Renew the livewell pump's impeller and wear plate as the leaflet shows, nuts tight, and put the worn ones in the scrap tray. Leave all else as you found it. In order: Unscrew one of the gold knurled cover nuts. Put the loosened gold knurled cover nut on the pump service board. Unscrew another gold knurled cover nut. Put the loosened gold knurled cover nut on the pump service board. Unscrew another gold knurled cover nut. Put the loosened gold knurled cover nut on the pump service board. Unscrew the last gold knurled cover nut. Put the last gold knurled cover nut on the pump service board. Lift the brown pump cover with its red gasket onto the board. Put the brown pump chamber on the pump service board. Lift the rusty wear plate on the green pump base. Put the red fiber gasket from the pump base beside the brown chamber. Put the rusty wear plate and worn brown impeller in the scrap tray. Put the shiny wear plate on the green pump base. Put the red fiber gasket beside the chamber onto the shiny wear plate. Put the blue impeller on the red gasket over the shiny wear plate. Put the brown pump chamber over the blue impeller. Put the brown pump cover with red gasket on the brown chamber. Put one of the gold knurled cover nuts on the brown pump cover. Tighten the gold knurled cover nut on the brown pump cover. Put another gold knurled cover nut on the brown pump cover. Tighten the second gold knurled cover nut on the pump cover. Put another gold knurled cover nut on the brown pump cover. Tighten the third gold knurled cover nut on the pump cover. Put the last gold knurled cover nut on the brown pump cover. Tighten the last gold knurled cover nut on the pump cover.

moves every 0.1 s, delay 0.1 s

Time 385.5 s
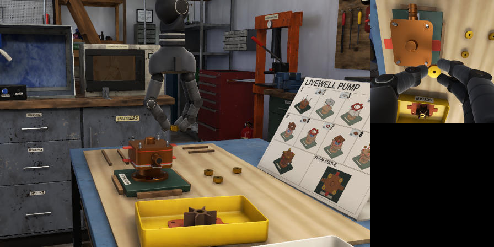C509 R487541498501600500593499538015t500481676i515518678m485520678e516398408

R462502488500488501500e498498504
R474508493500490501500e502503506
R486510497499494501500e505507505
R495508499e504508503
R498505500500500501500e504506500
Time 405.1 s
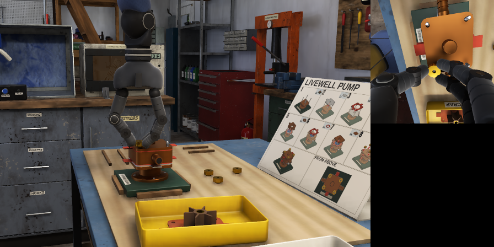C509 R473550494500600500600500496012t500482676i515517677m485517678e519405414

R500499501500548500500t500508497
R500498501500548500500e505507496
R500498500500548500500
R500499500500548500500e504506497
R500499500500548500500
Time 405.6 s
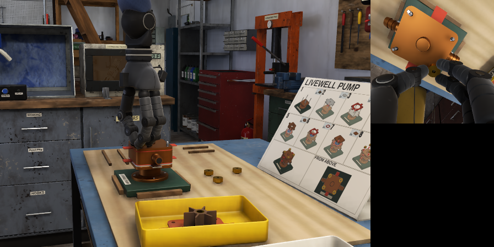C509 R473550494499600500558500418012t500482676i515516677m485517677e521408413

R500498500500547499500
R500499499500548499500e505507497
R500499499500548500500
R500498499500548500500e504507495
R499498498500548500500
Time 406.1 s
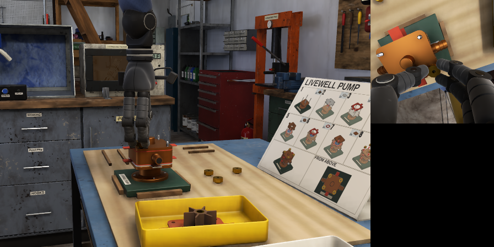C509 R474550494500600500471500404012t500482676i515516677m485517678e523411412

R499499498500548500500e504506497
R499499498500547500500
R498498498499547500500
R498499498499548500500e504507497
R498499498500548500500
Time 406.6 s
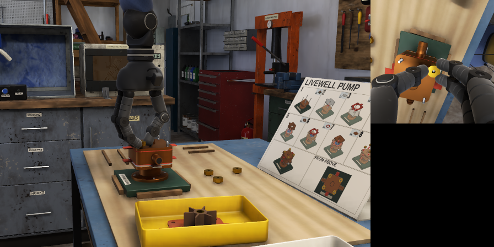C509 R475550494500600500407500464012t500482676i515516677m485517678e525415411

R497498498500547500500e504506495
R497498498500548500500
R497499499500548500500e504507498
R497499499500548500500
R497498499500547500500e503506497
